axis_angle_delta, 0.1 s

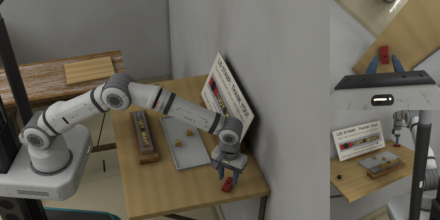R 743 -93 40, 1 0 -100, -92 40 -1, 40. Camera 725 -1154 1242, -13 75 -64, 99 13 -5

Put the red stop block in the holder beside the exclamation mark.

position: 0.2 0.0 -1.4; rotation: 0.03 0.11 -0.99 0.4
